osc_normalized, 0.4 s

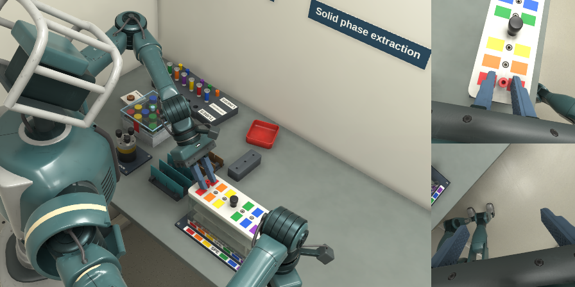R 381 -380 277, 0 0 -100, 0 -100 0, 110. L 394 37 164, 28 -48 -84, -86 -51 1, 25. Base. Camera 59 -855 1188, 27 68 -68, 95 -32 6

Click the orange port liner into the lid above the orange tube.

[0.000, 0.000, 0.000, 0.000, 0.000, 0.000, -1.00, 0.018, 0.051, 0.182, 0.013, 0.004, 0.028, 0.50, 0.000, 0.000, 0.000]
